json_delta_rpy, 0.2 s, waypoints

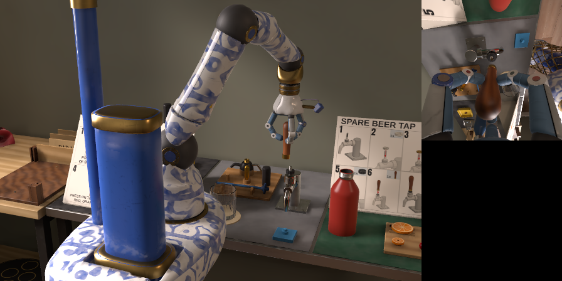R 414 -199 244, 0 1 -100, -83 55 0, 23, tips 0 -22 132, 15 9 132, -17 9 132. Base. Camera -1066 -548 786, 87 35 -34, 37 -93 -1

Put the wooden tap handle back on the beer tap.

{"arm": {"position": {"x": -3.5, "y": -14.1, "z": -12.4}, "rotation": {"roll": -0.2, "pitch": 0.3, "yaw": 7.0}, "grip": 0.06, "thumb": {"thumb_x": 0.0, "thumb_y": 4.0, "thumb_z": -2.0}, "index": {"index_x": -6.0, "index_y": -4.0, "index_z": -3.9}, "middle": {"middle_x": 5.1, "middle_y": -2.2, "middle_z": -2.6}}, "base": {"forward": 0.0, "left": 0.1, "turn_left": 0.0}}
